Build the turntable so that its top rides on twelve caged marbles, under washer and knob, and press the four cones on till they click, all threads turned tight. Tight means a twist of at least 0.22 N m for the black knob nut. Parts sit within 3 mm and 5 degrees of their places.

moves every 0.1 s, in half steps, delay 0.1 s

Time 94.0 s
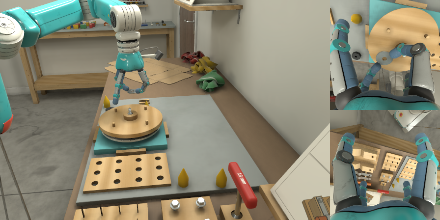C526 R430526298500600501539500592126t500427623i572500623m500572623r428500623e379485247 L470574425500600500588500453027t500520611i580500620m500480611r421500620e430516486

L495494454500474500500
L496500468500478500500
L495500482500484500500
L497498492500492500500
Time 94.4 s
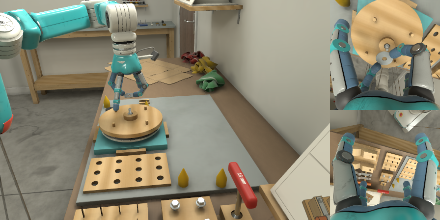C526 R430526298500600501539500592126t500427623i572500623m500572623r428500623e379485247 L469573415500600500596500471027t500520611i580500620m500480611r421500620e437522481

hold
hold
hold
L500516502
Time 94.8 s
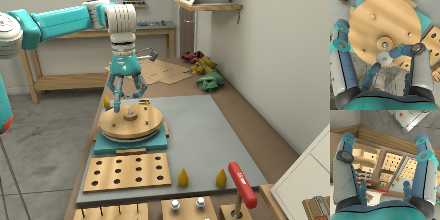C526 R430526298500600501539500592126t500427623i572500623m500572623r428500623e379485247 L469573414500600500597500475027t500520611i580500620m500480611r421500620e438523480

L500534502
L500536500
L498530500
L498522500
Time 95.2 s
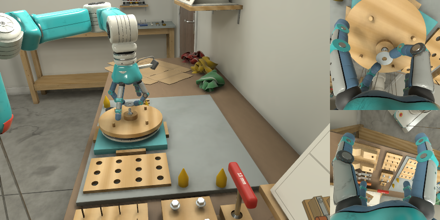C526 R430526298500600501539500592126t500427623i572500623m500572623r428500623e379485247 L469580414500600500597500475027t500520611i580500620m500480611r421500620e439525480

L498516502
L498512502
L500510502
L500510500
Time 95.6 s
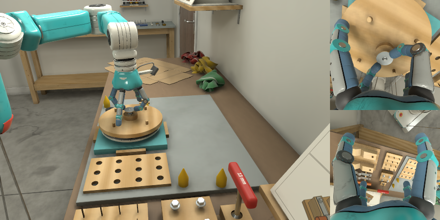C526 R430526298500600501539500592126t500427623i572500623m500572623r428500623e379485247 L469584414500600500597500475026t500520611i580500620m500480611r421500620e439527480

L498510500
Li499500501m500505498r499500499
Lt500499500
Lr500500499
